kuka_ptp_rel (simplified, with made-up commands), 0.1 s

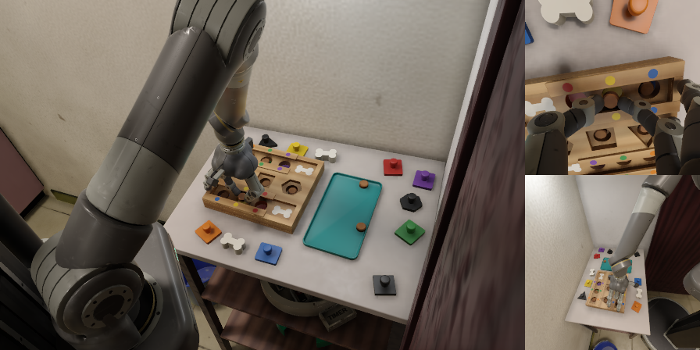R joints -20 47 34 117 -58 34 -41, 354 368 58, -3 5 -100, -53 85 6, 18, tips 0 -24 175, 30 96 176, 0 17 177, -30 94 176. Torso joints 882. Base. Camera 234 -392 914, 16 67 -72, 93 -36 -12

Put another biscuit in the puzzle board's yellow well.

PTP_REL {A1 -0.03, A2 0.04, A3 0.02, A4 -0.09, A5 0.02, A6 0.06, A7 -0.04}
GRIP(3.2)
